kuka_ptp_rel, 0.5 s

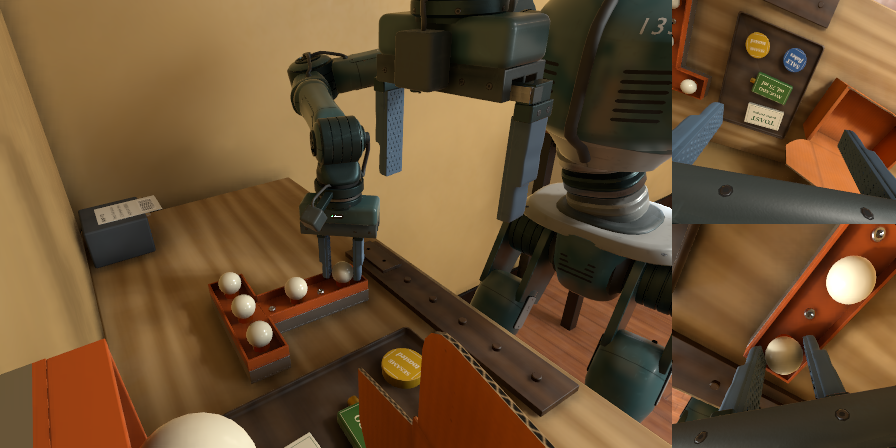R joints 75 47 -87 110 -102 87 23, 421 -186 55, 0 0 -100, 64 -76 0, 37. L joints 114 16 -94 71 -69 99 -124, 509 62 308, 0 0 -100, 0 100 0, 110. Torso joints 405. Base. Camera 784 272 452, -54 -70 -48, -78 63 -4

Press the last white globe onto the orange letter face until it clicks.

R: PTP_REL {A1 1.91, A2 0.27, A3 0.26, A4 0.83, A5 1.77, A6 1.21, A7 0.42}
R: GRIP(45.7)
L: PTP_REL {A1 0.11, A2 0.03, A3 0.05, A4 0.03, A5 0.06, A6 0.09, A7 0.03}
SET_torso({t1 -0.9})
